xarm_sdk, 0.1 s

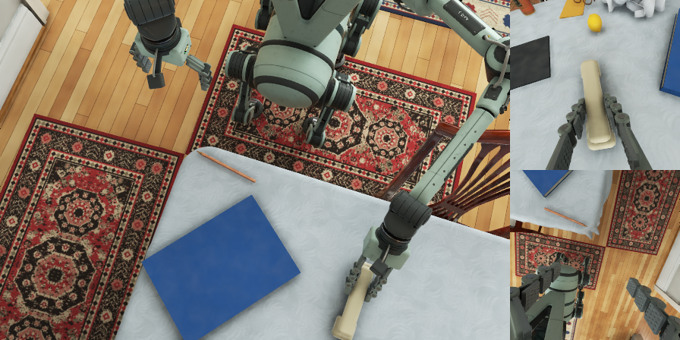R 521 -195 212, 0 0 -100, 0 -100 0, 116. L 805 317 35, 67 -5 -74, -7 -100 0, 33. Camera 856 76 1034, -23 -7 -97, -31 95 1
right.set_servo_cartesian([520.5, -194.8, 212.0, -180.0, 0.0, -0.1])
right.set_gripper_position(850)
left.set_servo_cartesian([804.8, 316.7, 34.7, 179.9, -42.3, -3.8])
left.set_gripper_position(242)

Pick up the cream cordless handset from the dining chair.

right.set_servo_cartesian([526.0, -192.0, 213.0, -178.9, -0.2, -1.0])
right.set_gripper_position(557)
left.set_servo_cartesian([804.8, 316.8, 45.7, 179.8, -42.3, -3.7])
left.set_gripper_position(173)
